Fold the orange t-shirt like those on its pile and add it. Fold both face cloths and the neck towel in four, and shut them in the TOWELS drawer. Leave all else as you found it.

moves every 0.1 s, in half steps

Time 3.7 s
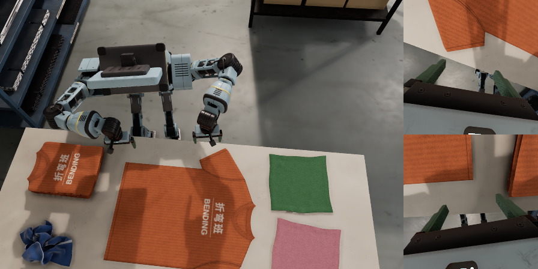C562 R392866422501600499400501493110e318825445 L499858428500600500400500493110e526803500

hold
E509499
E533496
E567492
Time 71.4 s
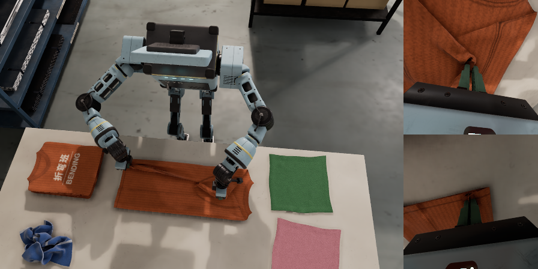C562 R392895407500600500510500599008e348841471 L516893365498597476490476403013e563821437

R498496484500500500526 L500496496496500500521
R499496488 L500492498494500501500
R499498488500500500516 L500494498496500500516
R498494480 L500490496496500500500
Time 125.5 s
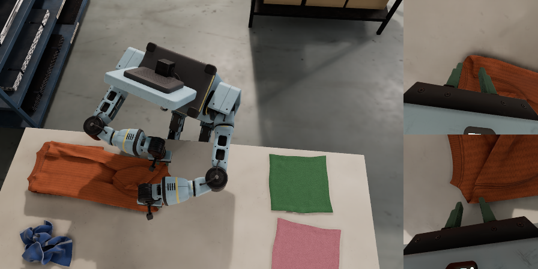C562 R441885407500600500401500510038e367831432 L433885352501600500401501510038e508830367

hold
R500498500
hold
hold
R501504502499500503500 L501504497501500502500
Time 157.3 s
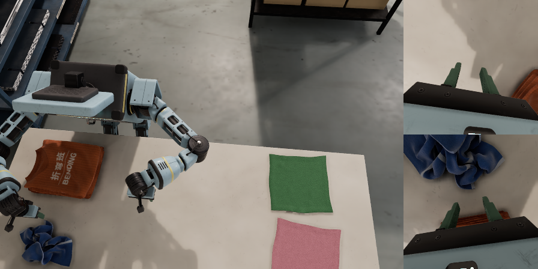C562 R299869336500600501400500510053e258823400 L428859354500600500400500510044e487822400

hold
R500508498
R500518496
R500532496
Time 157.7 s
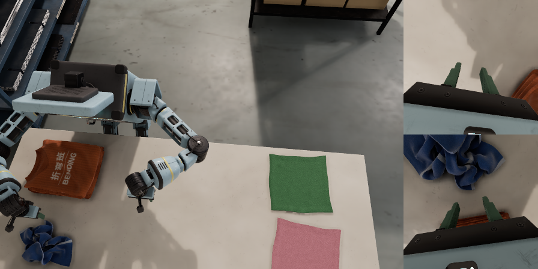C562 R299870335500600500401500510053e258823400 L428859353500600500400500510044e487822400

R500542496498500500497
R502552496
R499556494
R500560496
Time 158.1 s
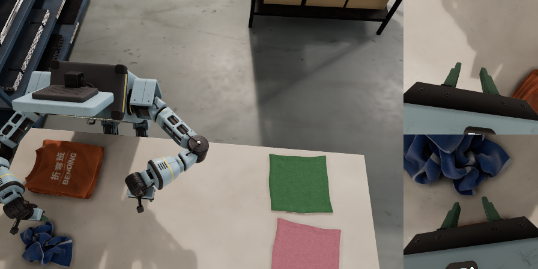C562 R299881334500600500401500510050e259828401 L428859353500600500400500510044e487822400

R500556498
R502552500
R502544500500498498500
R500534500
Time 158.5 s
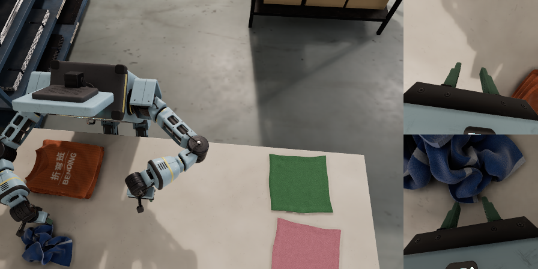C562 R299892334500600500400500509050e260833401 L428859353500600500400500510044e487822400

R498524500500500500500
R500514500
hold
hold
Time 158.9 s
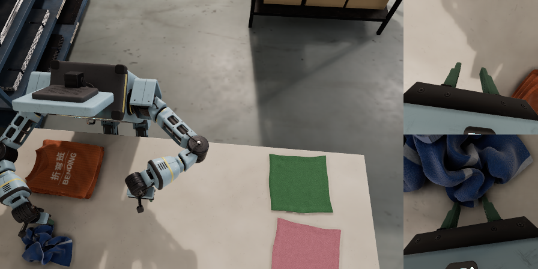C562 R299896334500600500400500509050e260835401 L428859353500600500400500510044e487822400

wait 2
R500502500
R500504500
R500506500
R500504500
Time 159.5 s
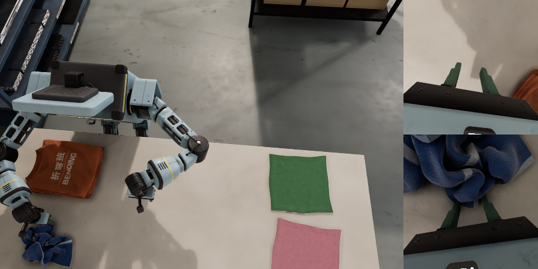C562 R299896334500600500400500509050e260835401 L428859353500600500400500510044e487822400

R500504500
R500504500
R500506500
R500506500
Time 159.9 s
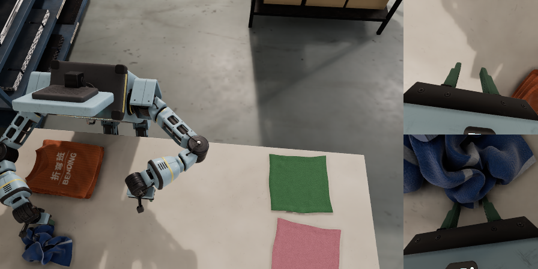C562 R299897334500600500400500509050e261836401 L428859353500600500400500510044e487822400

R500506500
hold
hold
R498506500500500500492
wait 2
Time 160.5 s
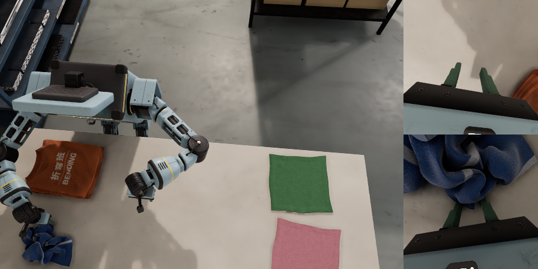C562 R299897334501600499400501509043e260836401 L428859354500600500400500510044e487822400

R498504502
hold
R498506500
hold
hold
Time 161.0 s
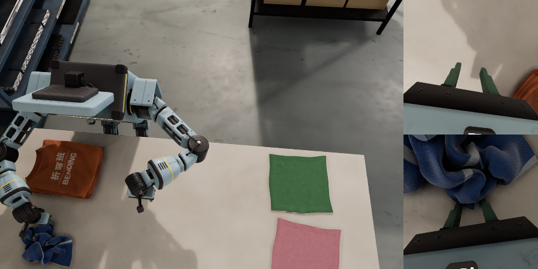C562 R299897334501600499400501509042e260836401 L428859354500600500400500510044e487822400

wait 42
R498504500500500502490
R498506500500500502490
R498506502
hold
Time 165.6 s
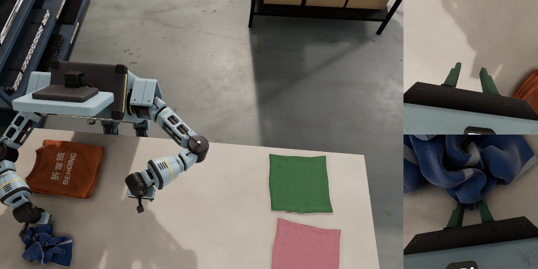C562 R299897334500600499400501509033e260836401 L428859354500600500400500510044e487822400

R498506500502500502493
hold
hold
hold
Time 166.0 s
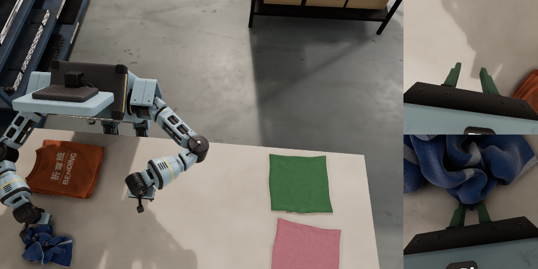C562 R300897334500600499400500509026e261836401 L428859354500600500400500510044e487822400

R496506502500502500493
hold
hold
hold
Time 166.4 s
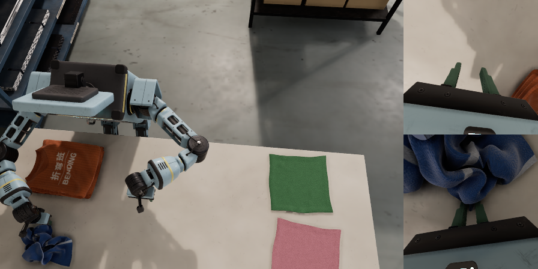C562 R299897334501600499400501510019e260836401 L428859354500600500400500510044e487822400

R498506500502500502492
hold
hold
hold
R498506502500500500494
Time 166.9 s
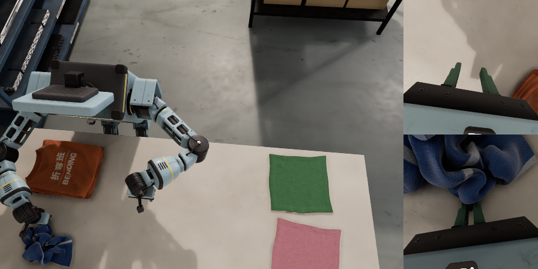C562 R299897334500600500400500509011e261836401 L428859354500600500400500510044e487822400

R498506502500500500494
hold
hold
hold
R498506500502500502490
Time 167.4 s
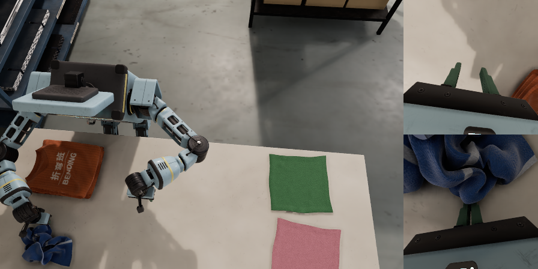C562 R299897334501600499400501509005e260836401 L428859354500600500400500510044e487822400

hold
hold
R498504500500500500500
hold
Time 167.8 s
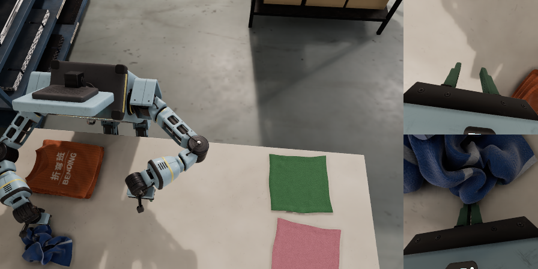C562 R299897334500600499400500509004e260836401 L428859354500600500400500510044e487822400

R498506502
hold
hold
R498496500
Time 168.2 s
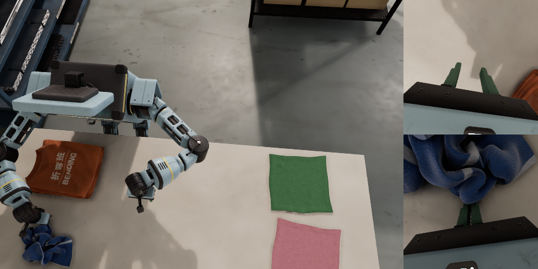C562 R299897334500600499400500510004e260836401 L428859353500600500400500510044e487822400

R498484500
R502468498
R504454498
R508444497
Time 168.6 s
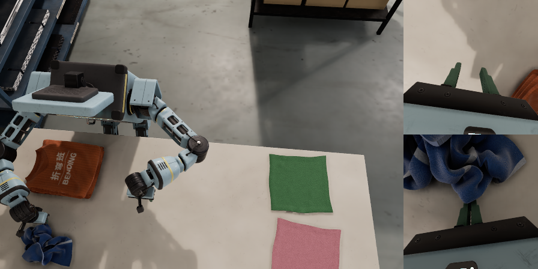C562 R300890334500600500400500510004e260833401 L428859353500600500400500510044e487822400

R508438497502500502500
R510436495500500502500
R512438495
R516440496496500500500
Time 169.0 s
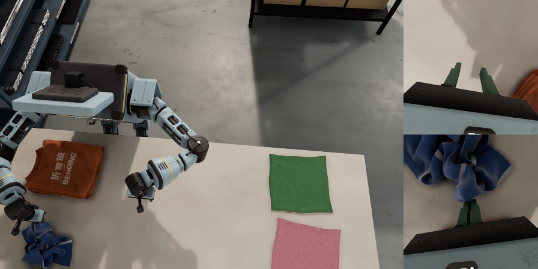C562 R302876333499600499400499510004e261827399 L428859353500600500400500510044e487822400

R520440496492500501500
R524440496490498501500
R526442495492498501500
R528442495492500501500
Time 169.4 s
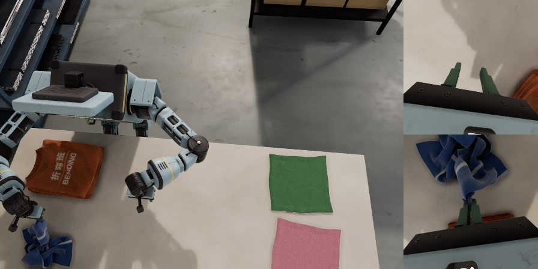C562 R307863332499600493400500509004e262821398 L428859353500600500400500510044e487822400

R532442495492500501500
R532442495490500501500
R533444493490500501500
R535444493490500501500
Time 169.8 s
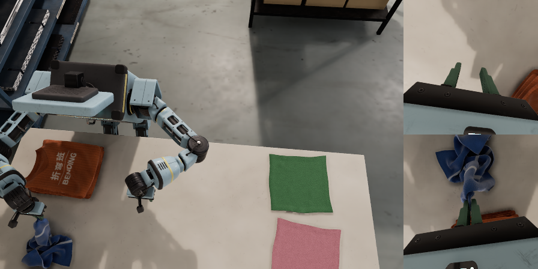C562 R314851331498599485400500510004e266815396 L428859353500600500400500510044e487822400

R536444495492500501500
R536446495490498501500
R533446493488498501500
R536446495486500501500
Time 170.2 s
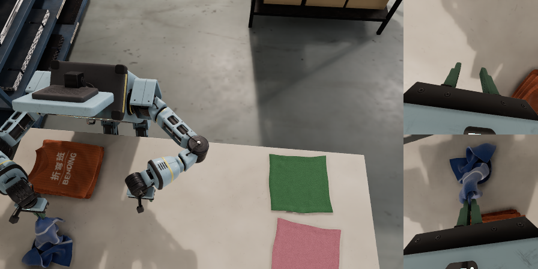C562 R322838329497597478400499509004e271809394 L428859353500600500400500510044e487822400

R536448495486500501500
R538448496486500501500
R540448498486500501500
R542448498484500502500
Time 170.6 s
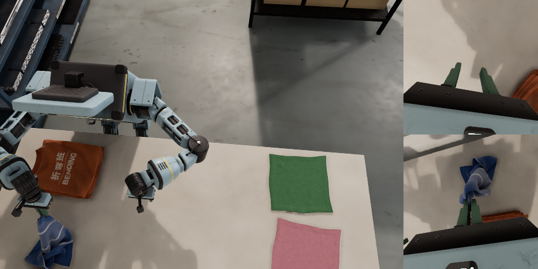C562 R330827329496595468400499510004e276802394 L428859353500600500400500510044e487822400

R542450498484500502500
R538456498486498501500
R534462499490498501500
R526472499492500501500
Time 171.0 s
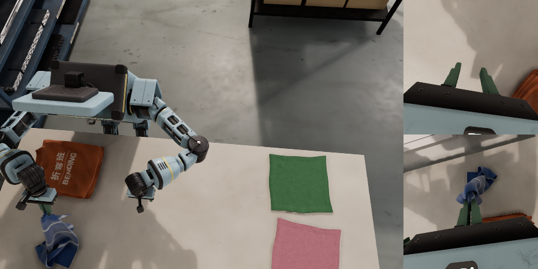C562 R339818328496591459400500509004e282797393 L428859353500600500400500510044e487822400

R518480500494500501500
R508490499496500500500
hold
hold
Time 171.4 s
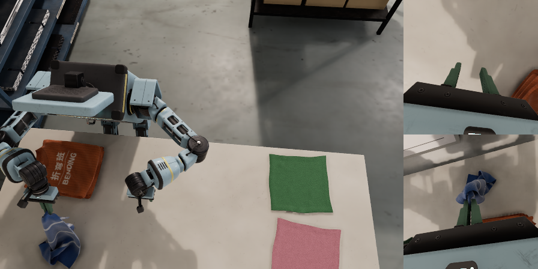C562 R340816328495590457400500510004e284795393 L428859353500600500400500510044e487822400

hold
hold
B499503500
B498506500
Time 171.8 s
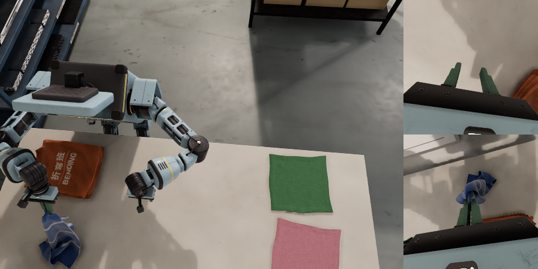C562 R340816328496590457400500510004e284795393 L428859354500600500400500510044e488822400

B498509500
B497512500
R502500500 B496515500
B496518500
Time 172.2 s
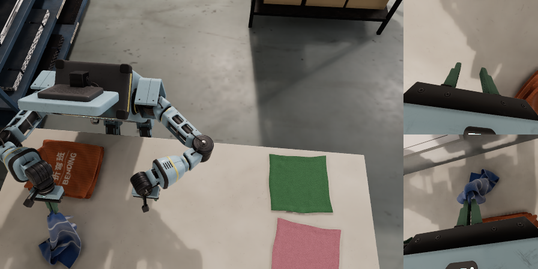C562 R346816329495590457400500510004e289795394 L434859354500600500400500510044e493822401

B495520500
L502500500 B494523500
B493526500
B493528500
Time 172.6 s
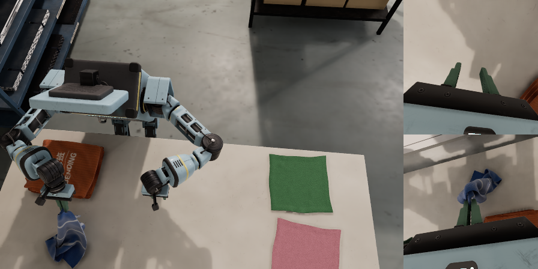C562 R357816331495590457400500510004e299795396 L445859356500600500400500510044e503822402

B493530500
B492531500
B491533500
B491535500
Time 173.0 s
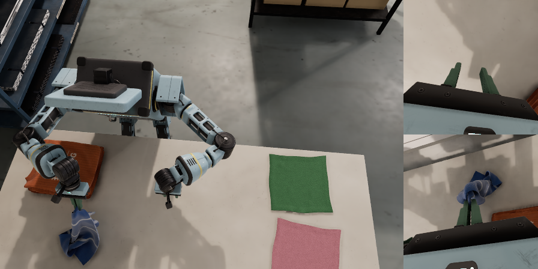C562 R371816333495590457400500510004e313795398 L459858358500600500400500510044e517822404

B491537500
B491538500
B490539500
B490539500
